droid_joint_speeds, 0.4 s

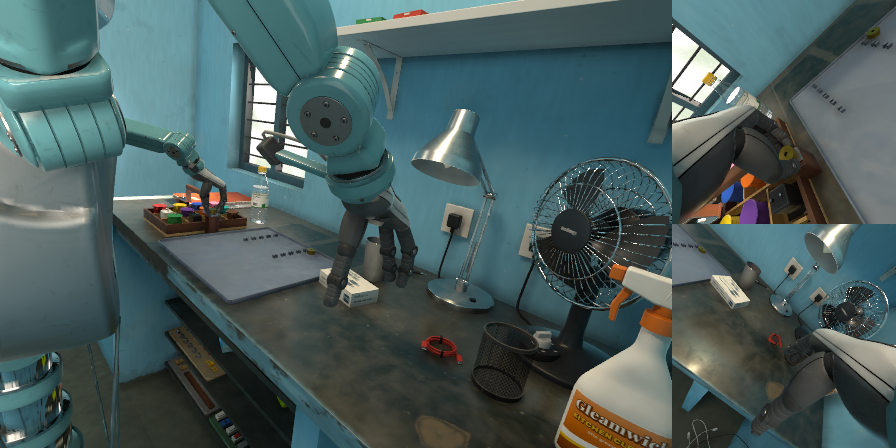R joints 23 146 -57 127 -1 15 118, 302 -500 206, 0 0 -100, 100 0 0, 96, tips 15 -12 123, 21 106 124, 4 106 125. L joints 83 66 -89 118 47 -65 66, 501 300 85, 0 1 -100, -100 -8 0, 19, tips 16 -31 124, 21 -65 125, 4 -65 125. Torso joints 331. Base. Camera -10 -728 376, 71 66 -25, 70 -70 13

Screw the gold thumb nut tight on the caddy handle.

[0.00, 0.00, 0.00, 0.00, 0.00, 0.00, 0.00, 0.00, 0.000, 0.000, 0.000, 0.000, 0.000, 0.000, 0.000, 0.000, 0.000, 0.18, 0.13, -0.17, -0.46, 1.47, 0.79, -2.55, 0.96, -0.001, -0.007, 0.000, 0.000, 0.004, -0.001, 0.000, 0.000, 0.000, 0.000, 0.000, 0.000, 0.000]
